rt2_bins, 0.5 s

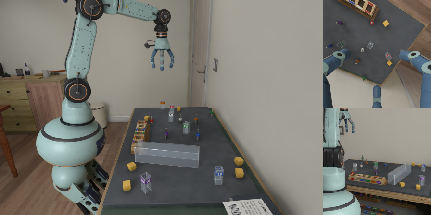R 395 173 342, 0 0 -100, 4 100 0, 97, tips 0 -61 147, 47 27 147, -47 27 147. Base. Camera 392 -961 529, 0 93 -36, 100 0 -2

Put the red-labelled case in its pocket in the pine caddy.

0 156 182 81 128 127 120 150 128 139 128 115 121 128 141 121 128 128 128 128
